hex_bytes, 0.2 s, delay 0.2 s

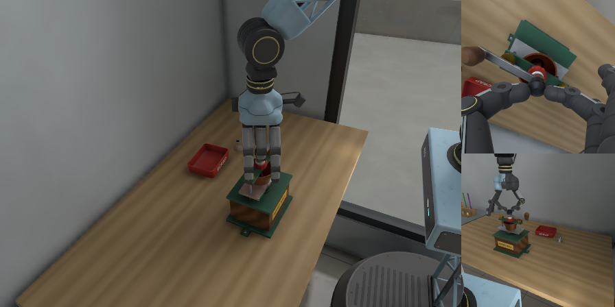R 43 537 665, 0 100 0, -2 0 -100, 18, tips 0 -23 158, 30 95 176, 0 18 160, -30 95 176. Camera 767, -4 63 77, 100 6 0

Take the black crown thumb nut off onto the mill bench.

7FF8007D9800800800FA88007F380380080080080081A80E800800800
